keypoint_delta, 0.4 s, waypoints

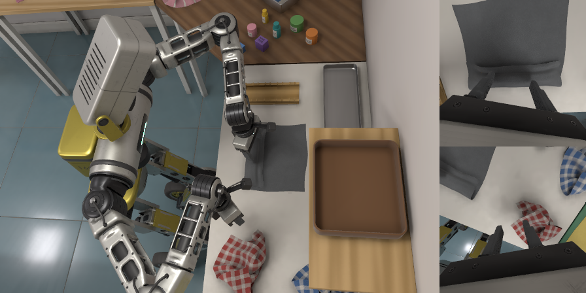R -147 1083 343, 19 98 -3, 56 -14 -82, 42. L -88 1161 597, 15 99 -1, -39 5 -92, 75. Base. Camera 1222, -15 88 46, 98 17 0

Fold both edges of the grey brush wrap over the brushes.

R536523548501500486514495510 L529496520487504524528494476
